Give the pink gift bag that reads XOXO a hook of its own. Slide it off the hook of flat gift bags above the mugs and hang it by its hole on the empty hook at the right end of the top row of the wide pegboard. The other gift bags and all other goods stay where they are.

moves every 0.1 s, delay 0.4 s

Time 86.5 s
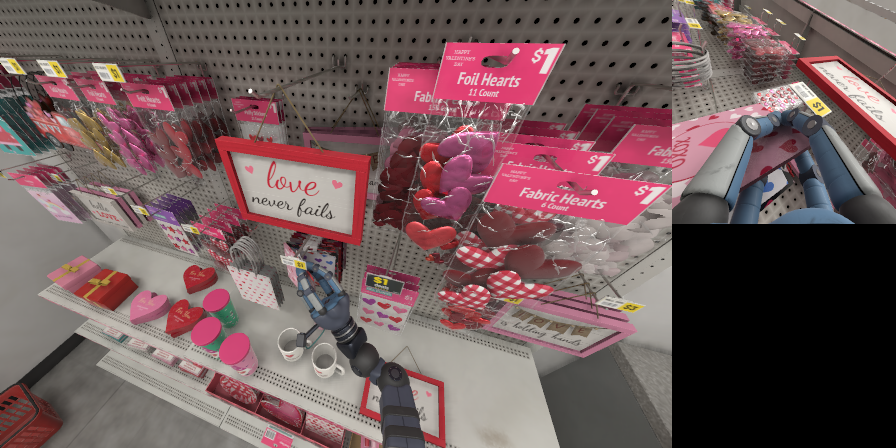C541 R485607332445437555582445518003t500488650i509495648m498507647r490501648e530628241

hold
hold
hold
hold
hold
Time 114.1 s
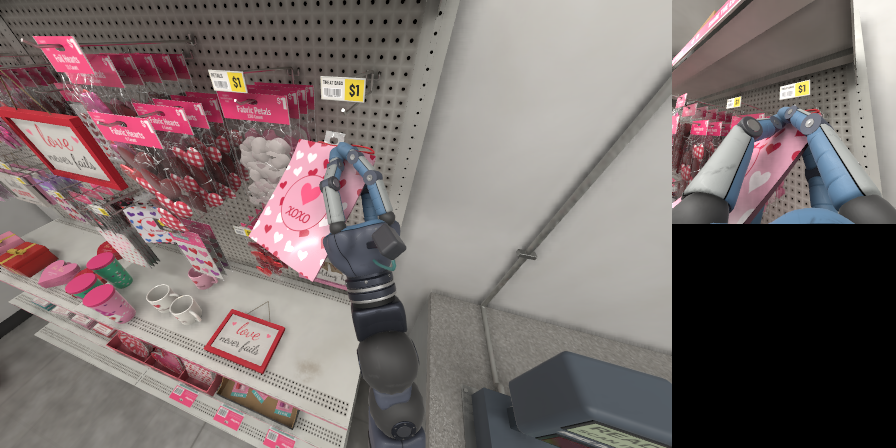C541 R501533320478435572557551564000t500492648i510490649m513508647r504506641e520630238

hold
hold
hold
hold
hold
hold
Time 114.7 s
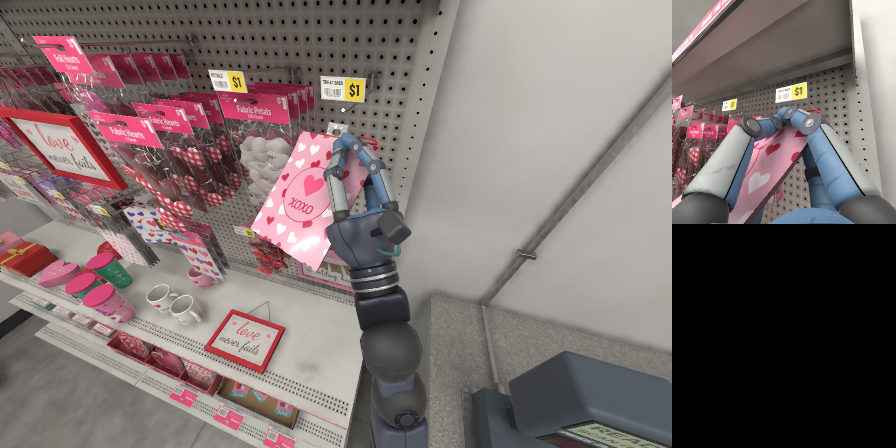C542 R502532322478435572557551564000t500492648i510490649m513508647r504506641e521628240

hold
hold
hold
hold
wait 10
R500497500497499505500
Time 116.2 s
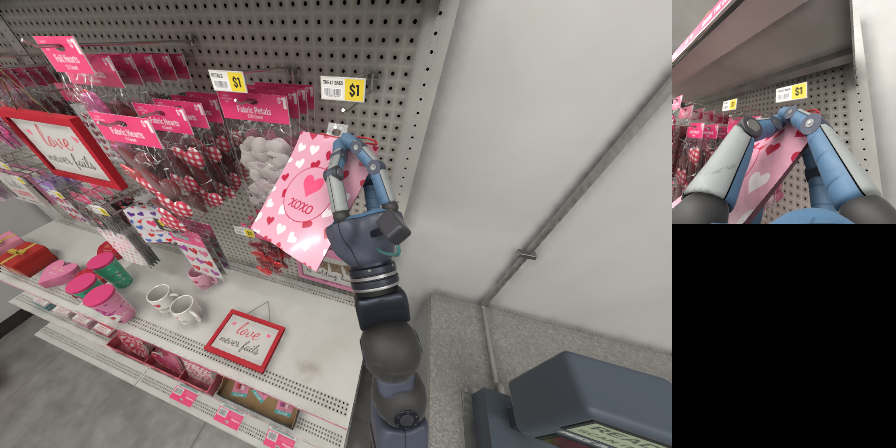C542 R502532322478435572557551564000t500492648i510490649m513508647r504506641e521628240

R501493501494498510500
R501490501492497512500
R501490501491497513500r508494495
R501491501493497511500
R500491502495498508500
R502493504
R501495505499500502500
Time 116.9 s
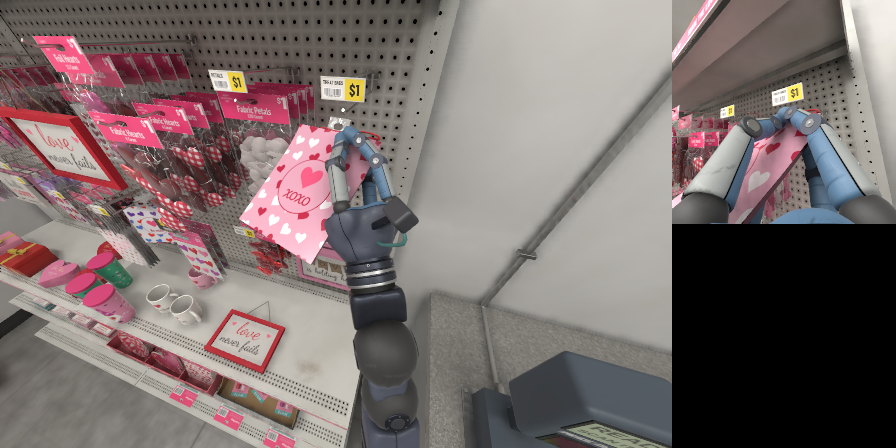C542 R502529322483438577549562561000t500492648i510490649m513508647r504506641e518626242

R502498505
R501499505
hold
hold
hold
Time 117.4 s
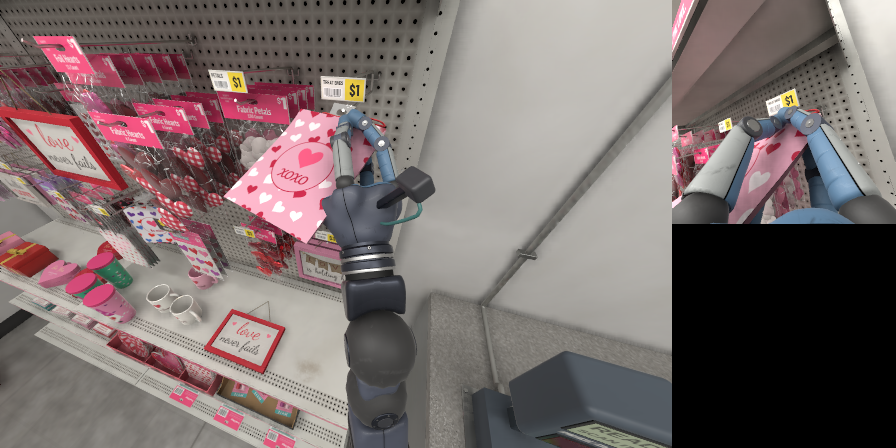C542 R503525324488443581538573557000t500492648i510490649m513508647r504506641e514622246

hold
hold
hold
hold
R500500502
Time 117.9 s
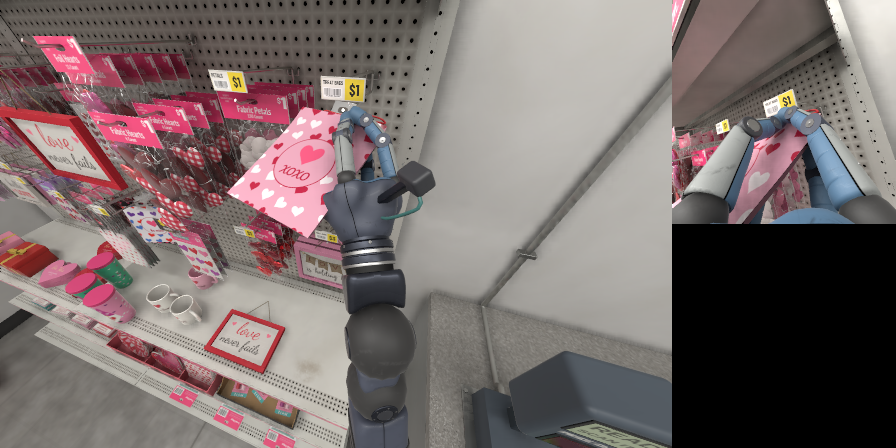C542 R503525325488443581538573557000t500492648i510490649m513508647r504506641e514622246

R500500503
R500500504500500499500
R500501504
R501501504
R501502503
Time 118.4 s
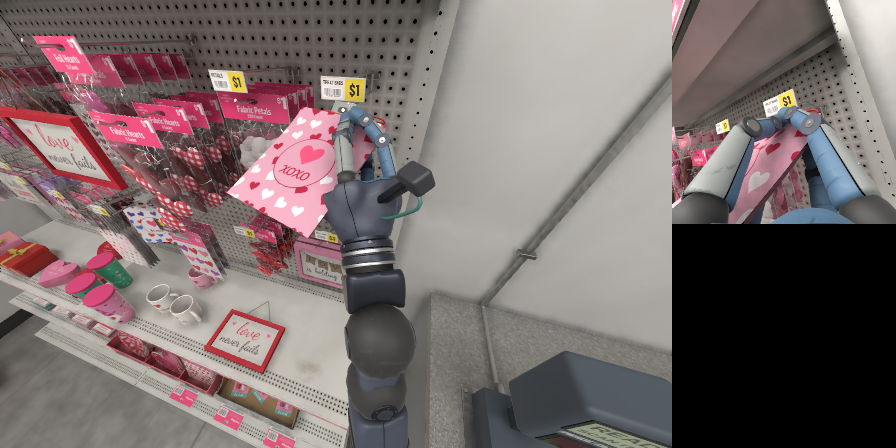C542 R503525326488443581538573557000t500492648i510490649m513508647r504506641e514622246

R501503503
R501503504
R502503504
R502502503
R501502502
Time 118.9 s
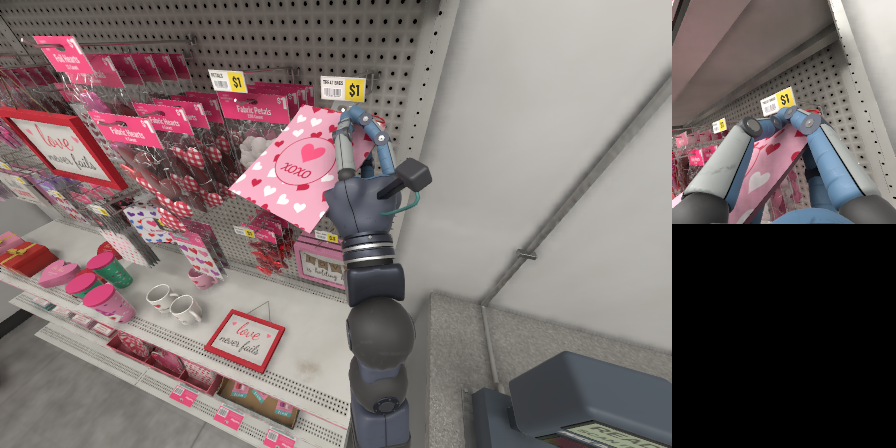C542 R503526328488443581539572557000t500492648i510490649m513508647r504506641e515621247

R501502502
hold
hold
hold
hold
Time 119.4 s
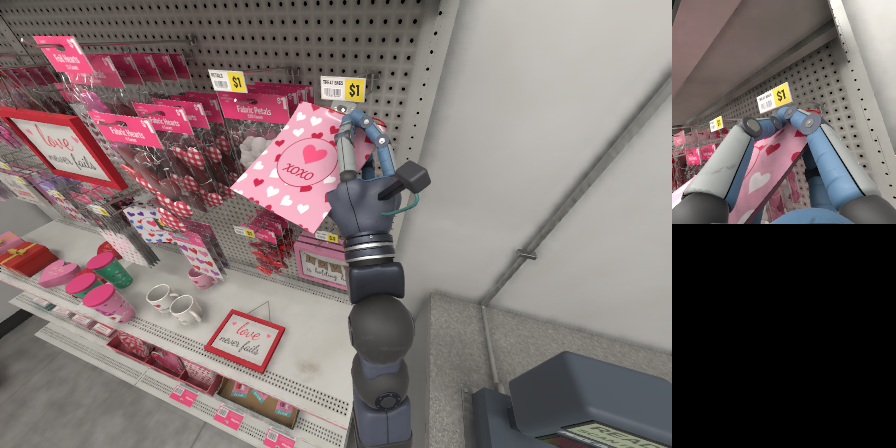C542 R504527329488443581539572557000t500492648i510490649m513508647r504506641e516622247

hold
hold
hold
hold
hold
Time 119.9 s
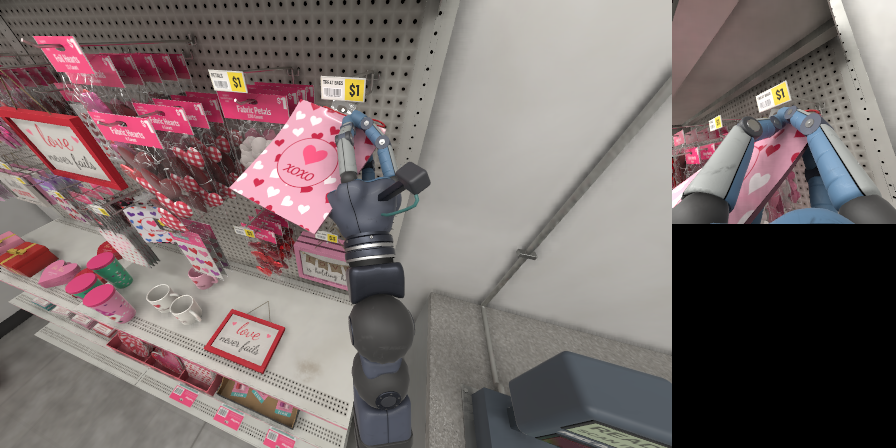C542 R504527329488443581539572557000t500492648i510490649m513507647r503506641e516622246

hold
Rr510494494
hold
hold
hold
hold
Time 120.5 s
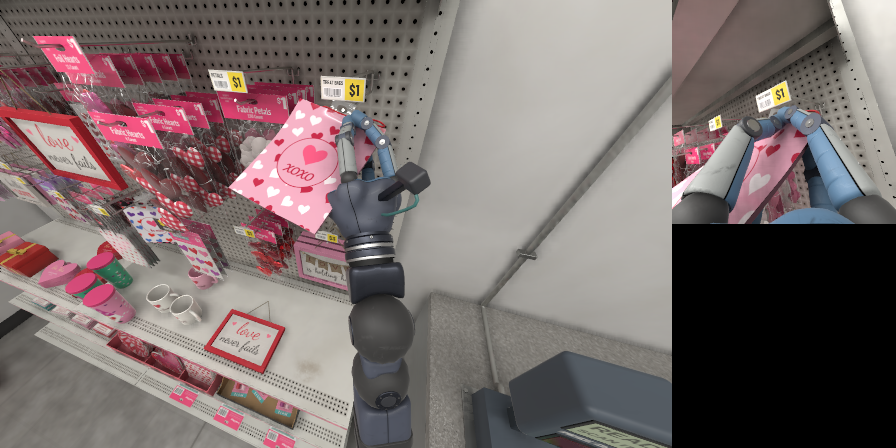C542 R504527329488443581539572557000t500492648i510490649m512508647r503506641e516622246

hold
R500501500
hold
R500502499499501501500
R500502499
R500502499
hold
R500501499
hold
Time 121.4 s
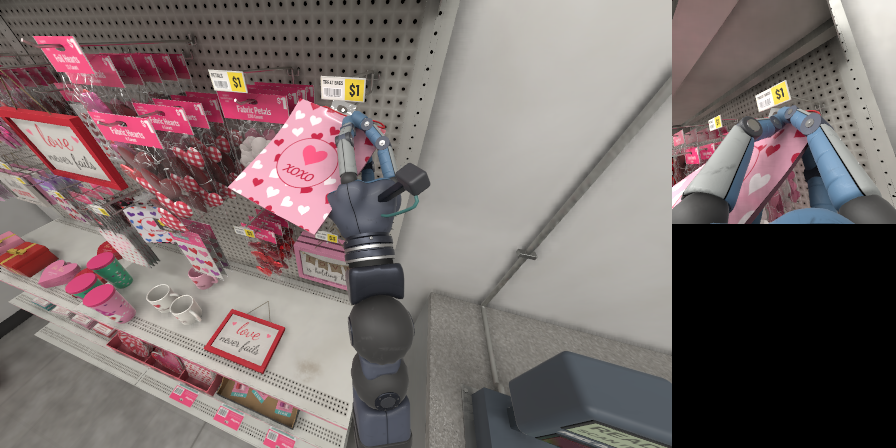C542 R504528329488443581539573556000t500492648i510490649m511508647r502506642e516622246

hold
hold
hold
hold
hold
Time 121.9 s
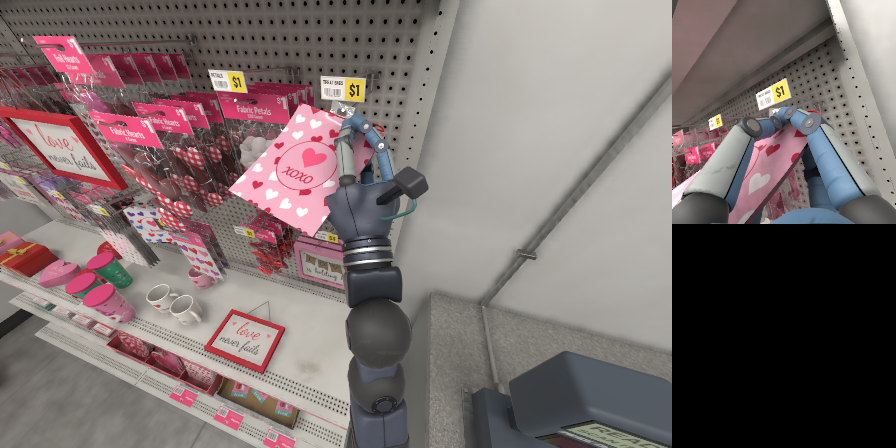C542 R504528329489443582539573556000t500492648i510490649m511508647r502506642e515622246

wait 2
R501501502
R501502503
R502502503500500500500
R502502504
R502502505500500500500
R502501505
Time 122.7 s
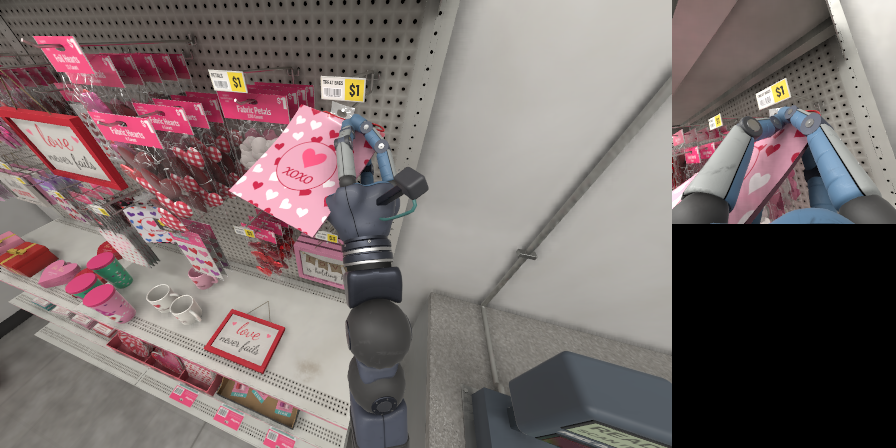C542 R504528329489443582539573556000t500492648i510490649m511508647r502506642e515623246

R502500505
R501500505
hold
R501500502
hold
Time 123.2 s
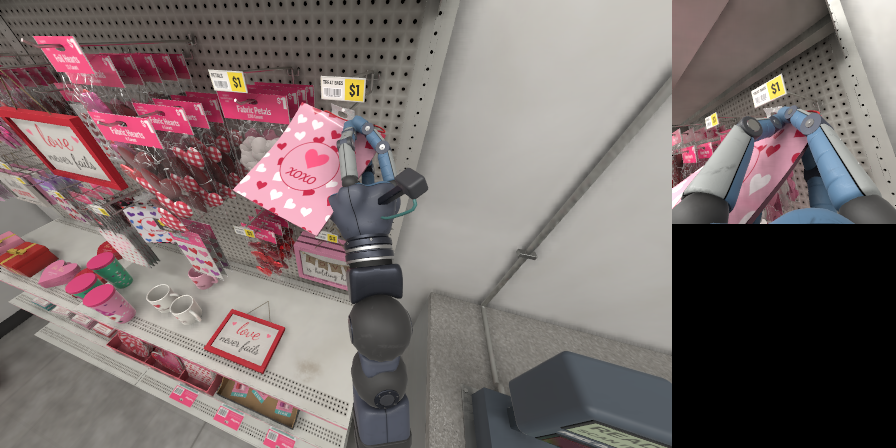C542 R504529331488443581539573557000t500492648i510490649m510508647r501506642e516623246

hold
hold
hold
R500498499
R499497496
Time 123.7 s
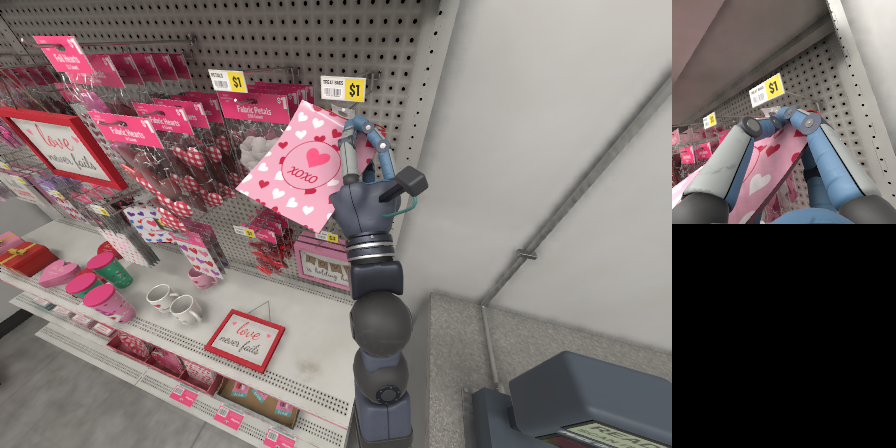C542 R505529332488443581539573557000t500492648i510490649m510508647r501506642e517622246

R498496494
R497495493499500501500
R497494493499499504500
R497494493499499508500
R497496493499499511500
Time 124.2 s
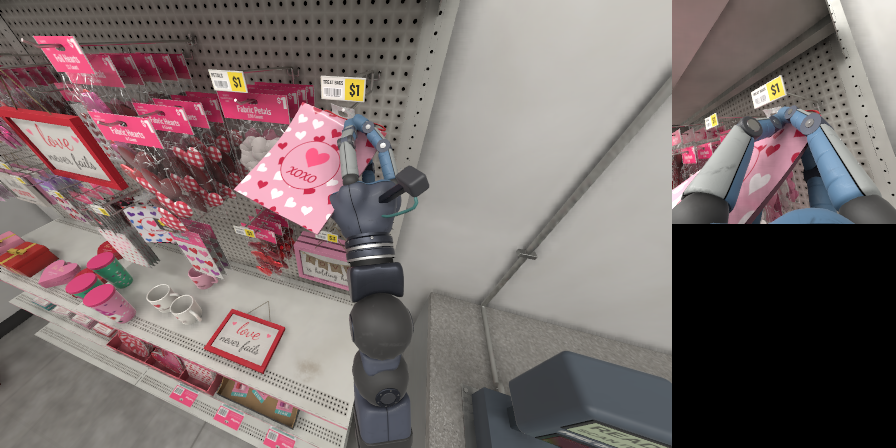C542 R504529330488443581539573557000t500492648i510490649m510508647r500506643e516622246

R497497494499498512500
R498497496499498514500
R498497498499498516500
R497498499498497517500
R498499499498497517500
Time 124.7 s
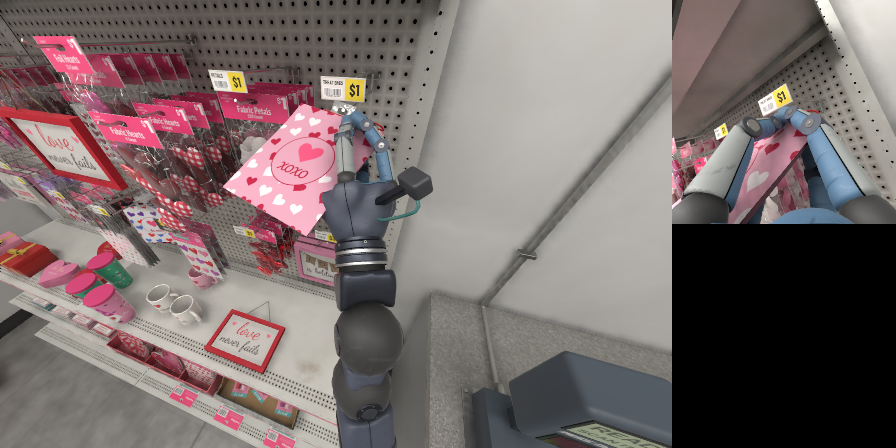C542 R503527327494444582528578556000t500492648i510490649m512507647r502506642e512622246

R498499499498497517500
R497499499498497517500
R497500500498498515500
R498500500499499512500
R500500500499499506500
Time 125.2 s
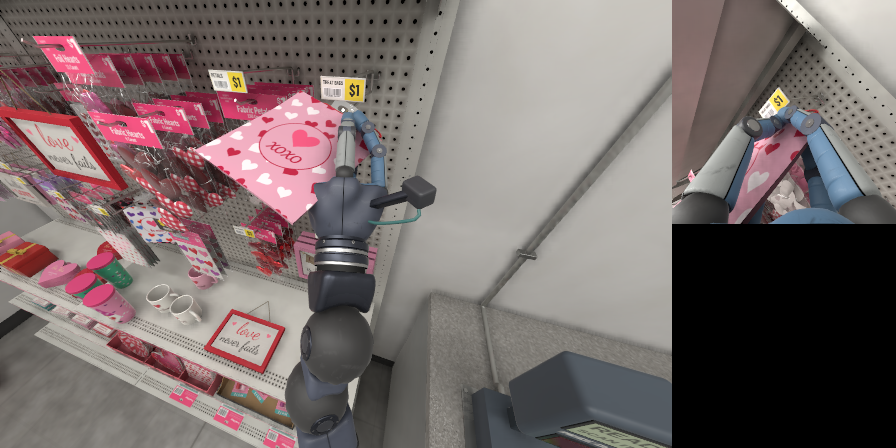C542 R502526326506446584500584554000t500492648i510490649m512507647r502506642e502619245

hold
R500499500
hold
hold
hold
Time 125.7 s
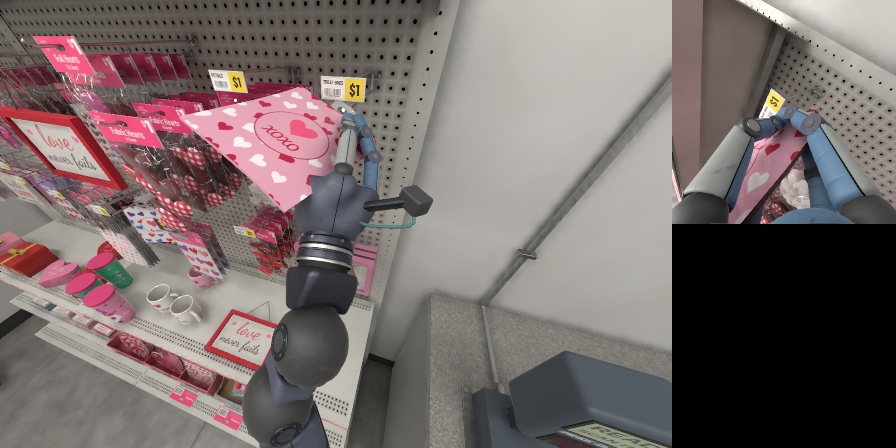C542 R502526325513451586481584551000t500492648i510490649m512507647r502506642e494615245

hold
hold
hold
hold
hold
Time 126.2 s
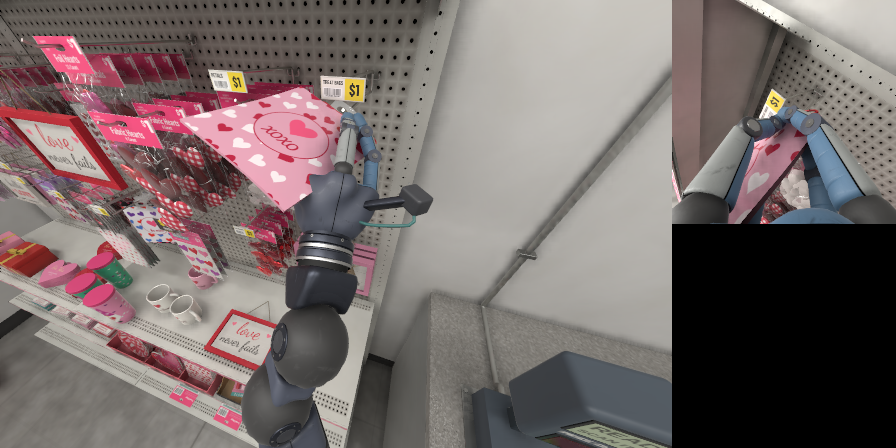C542 R502525326513451586481584551000t500492648i510490649m512507647r502506642e494615246

R501500501
R501500502
R501500503
R501500503
R501501503
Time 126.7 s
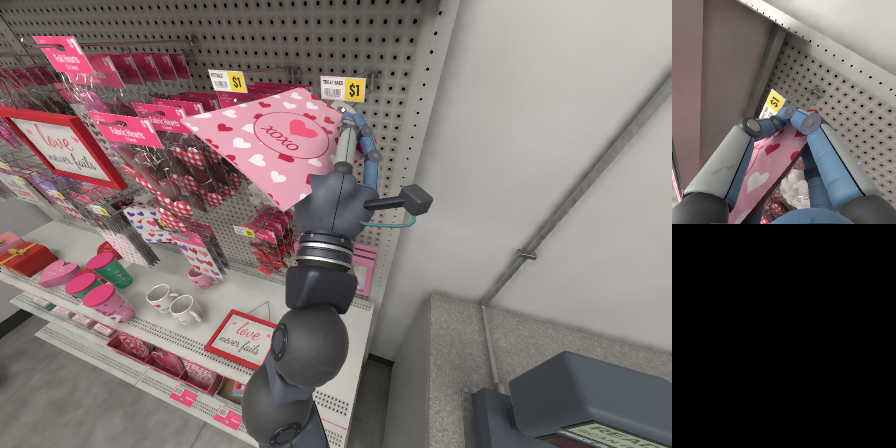C542 R502525326513451586482584551000t500492648i510490649m512507647r502506642e494615246

R501501503
R501501502
R501502502
R500502502
R500502502
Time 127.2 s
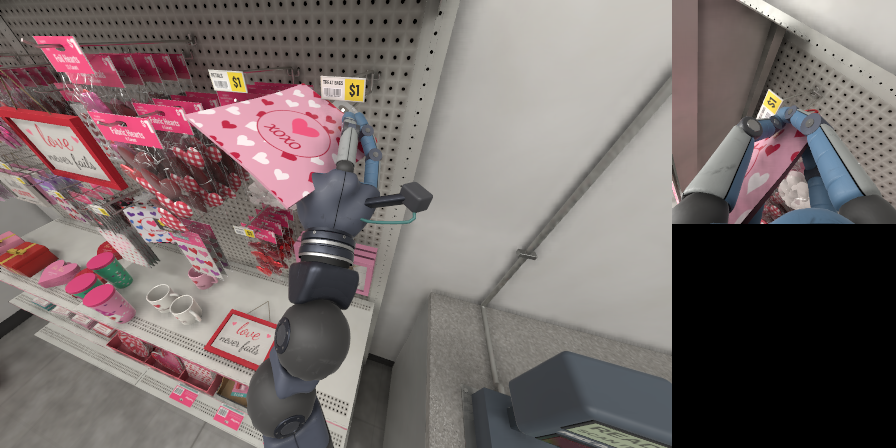C542 R502526327513451586482584551000t500492648i510490649m512507647r502506642e495615246

R500502501
R500502501
hold
hold
hold
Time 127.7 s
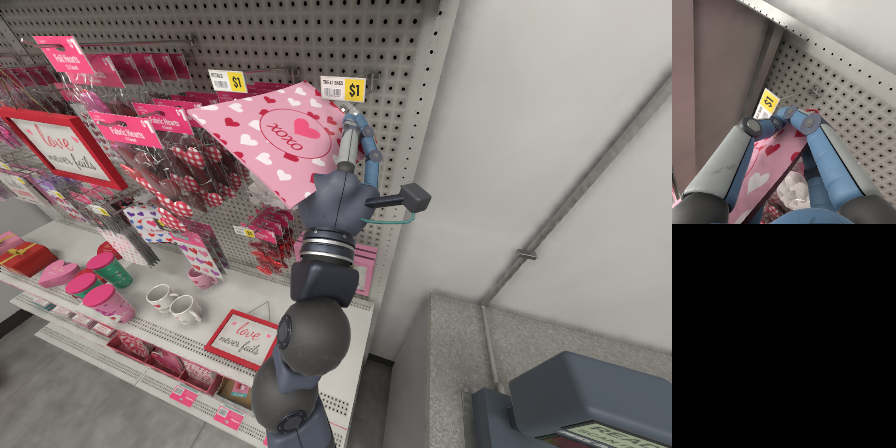C542 R502527328513450586481584551000t500492648i510490649m512507647r502506642e495616246

hold
hold
hold
hold
hold
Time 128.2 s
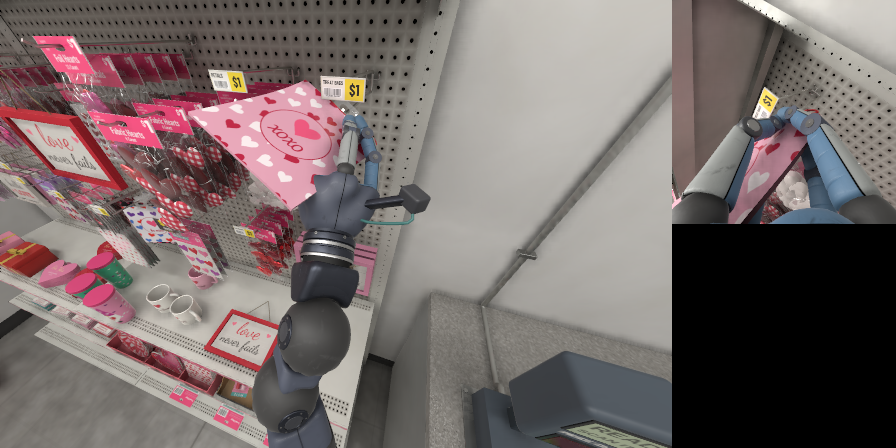C542 R502527328513450586482584551000t500492648i510490649m512507647r502506642e496616246

hold
hold
hold
hold
hold
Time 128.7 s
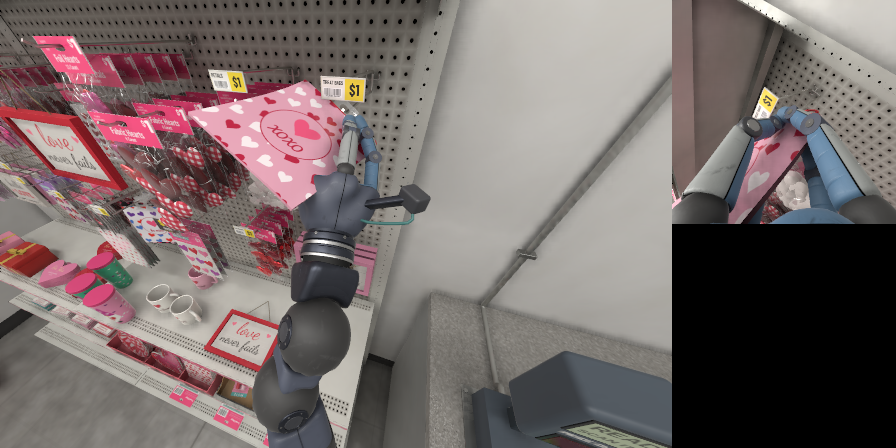C542 R502527328513450586482584551000t500492648i510490649m512507647r502506642e496616246

hold
hold
hold
R499500500500500501500
R499501500
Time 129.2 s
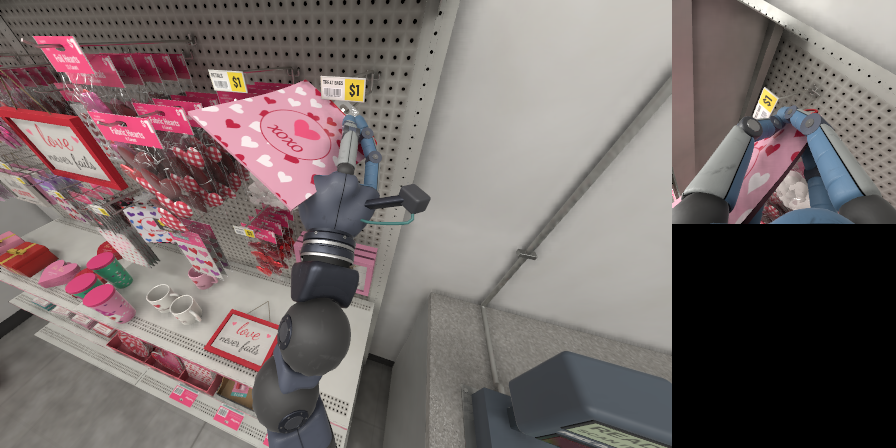C542 R502527328513450586482584551000t500492648i510490649m512507647r502506642e496616246

R499501500
R499501499
R498501499
R499502500
R499502501
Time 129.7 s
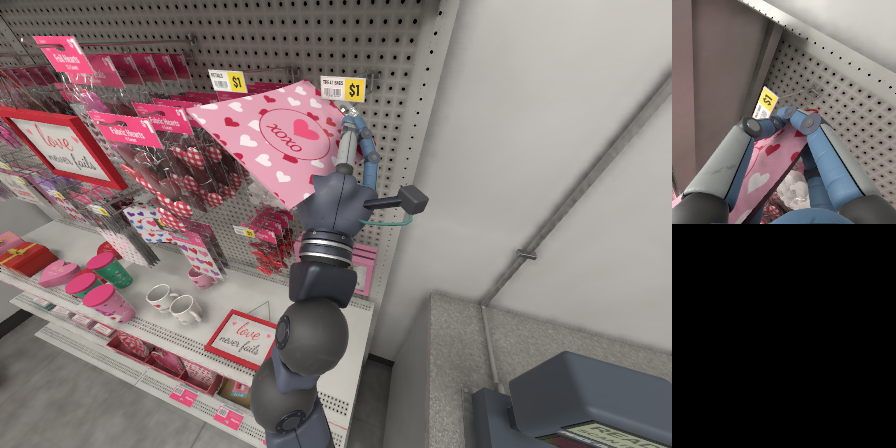C542 R502527328513450586481584551000t500492648i510490649m512507647r502506642e495616246

hold
R500501500
R500501500
hold
hold
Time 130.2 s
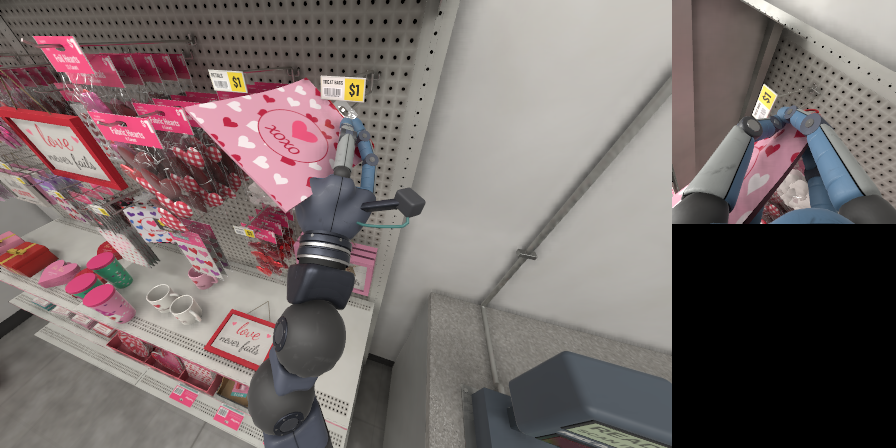C542 R501528328514450586481584551000t500492648i510490649m512507647r503506641e495616245

hold
hold
hold
hold
hold
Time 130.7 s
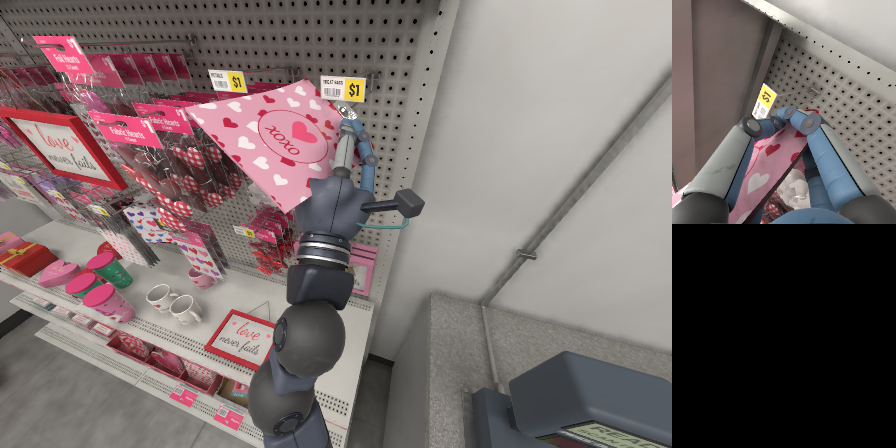C542 R501528328513450586481584551000t500492648i510490649m513507647r503506641e495617245

hold
hold
hold
hold
R500501501
hold
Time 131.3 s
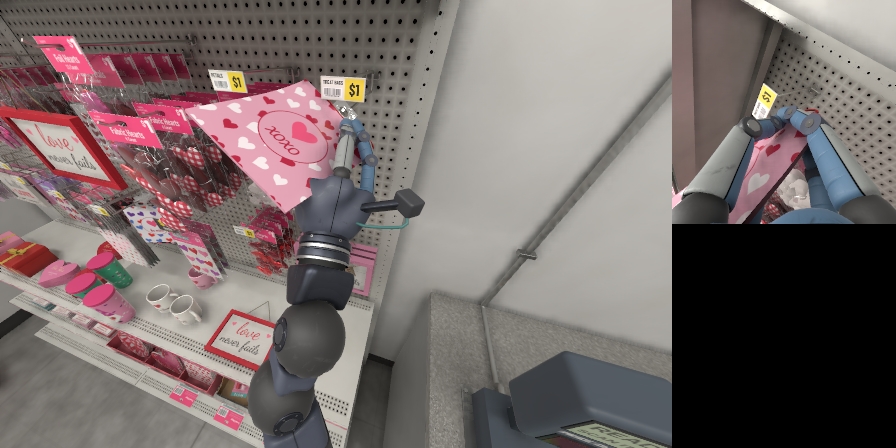C542 R501528328513450586481584551000t500492648i510490649m513507647r503506641e495617245

R501501502
R501502502
R501502502
R501502502499500499500
R501501502
R501501502
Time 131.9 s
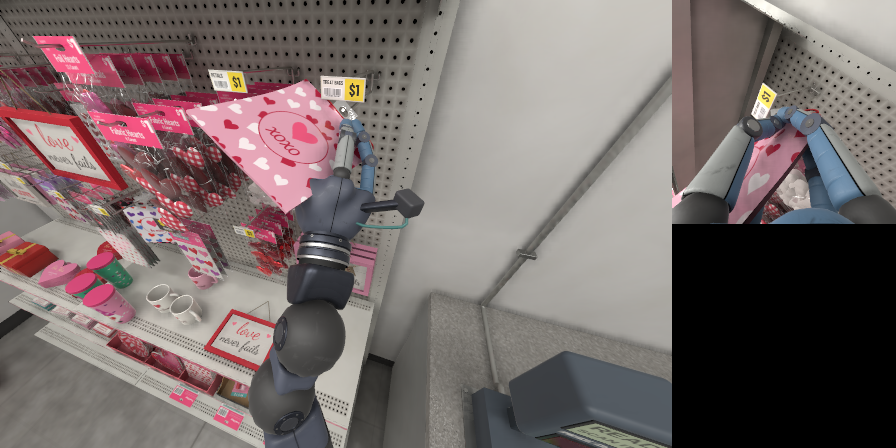C542 R501528328514450586481584551000t500492648i510490649m513507647r504506641e495617245

hold
hold
hold
hold
hold
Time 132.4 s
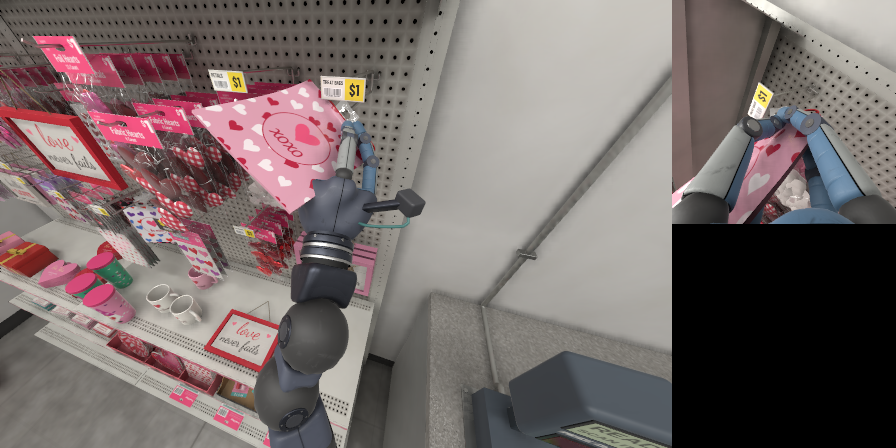C542 R502529329513451586481584551000t500492648i510490649m514507647r504506640e496617245

hold
hold
hold
R500500502501500498500
R500500503502501497500
